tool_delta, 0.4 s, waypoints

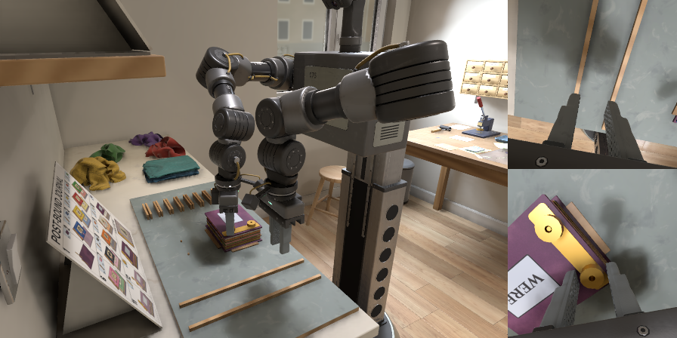R -71 473 776, 0 100 0, 4 0 -100, 32. L 52 419 615, 0 100 0, -47 0 88, 29. Base. Camera 1371, 0 36 93, 100 1 0

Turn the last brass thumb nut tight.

R500499500500500458500 L500500500 B500500500
